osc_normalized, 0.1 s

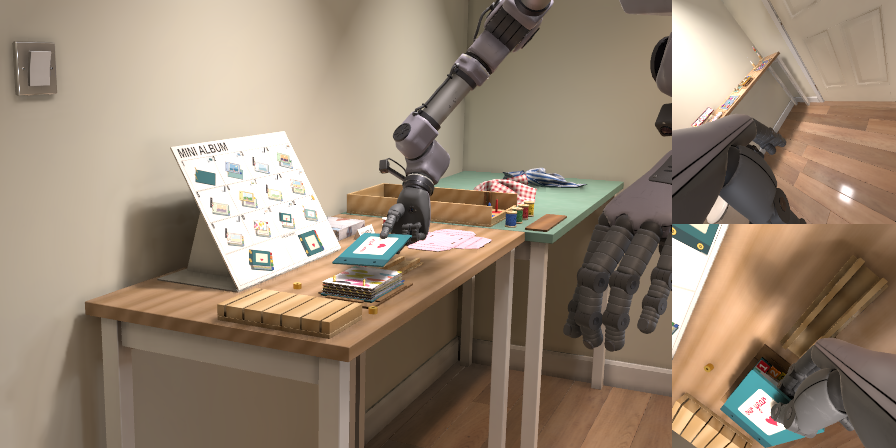R 227 -535 87, 81 55 -20, -14 -15 -98, 0, tips 15 39 124, 21 53 125, 5 52 125, -12 43 56, -28 41 50. L 593 425 239, 0 0 -100, -100 0 0, 96, tips 15 12 123, 26 -105 124, 5 -106 125, -16 -106 122, -40 -102 103. Base. Camera 1124 891 439, -47 -86 -19, -88 48 1

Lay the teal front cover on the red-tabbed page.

[0.016, 0.018, -0.003, -0.024, 0.013, 0.009, 1.00, 0.000, 0.000, 0.000, 0.000, 0.000, 0.000, 0.000, 0.000, 0.000, 0.000, 0.000, 0.000, 0.000, 0.000, 0.000, 0.000, 0.000, 0.000, 0.000, 0.000, 0.000, -1.00, 0.000, 0.000, 0.000, 0.000, 0.000, 0.000, 0.000, 0.000, 0.000, 0.000, 0.000, 0.000, 0.000, 0.000, 0.000, 0.000, 0.000, 0.000]
